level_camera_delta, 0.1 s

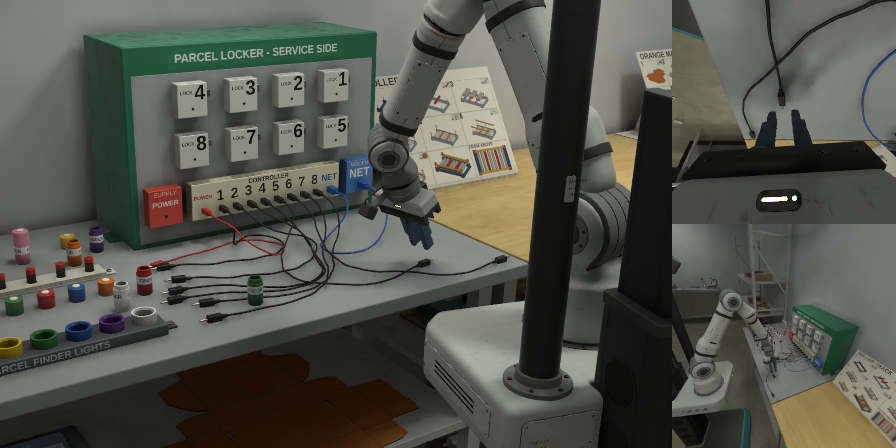R 170 562 1545, 33 88 33, -70 0 71, 21. Base. Camera 618, 1 33 95, 100 -2 0

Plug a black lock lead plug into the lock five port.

R501505500499501500500
